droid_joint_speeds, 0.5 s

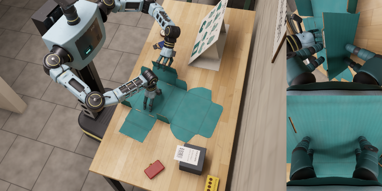R joints 64 15 -81 79 65 -87 -28, 481 -27 814, 0 0 -100, 0 100 0, 112, tips 19 -66 131, 19 66 131, -19 66 131, -19 -66 131. L joints 52 53 -56 101 98 -72 -53, 475 129 919, 0 -61 -79, 0 79 -61, 47, tips 19 32 115, 19 -31 115, -19 -32 115, -19 31 115. Torso joints 688. Base. Camera 931 -696 2119, -33 43 -84, 87 47 -10

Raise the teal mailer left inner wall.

[0.03, 0.02, 0.02, 0.04, 0.03, -0.05, 0.01, 0.13, 0.002, 0.013, 0.002, 0.000, -0.021, 0.002, 0.000, -0.027, 0.005, 0.000, 0.021, 0.000, 0.15, 0.27, 0.08, -0.03, 0.14, -0.30, -0.13, 0.52, 0.000, 0.005, 0.005, 0.000, -0.008, 0.005, 0.000, -0.004, 0.003, 0.000, 0.006, 0.004, 0.001, 0.000, 0.000, 0.000]
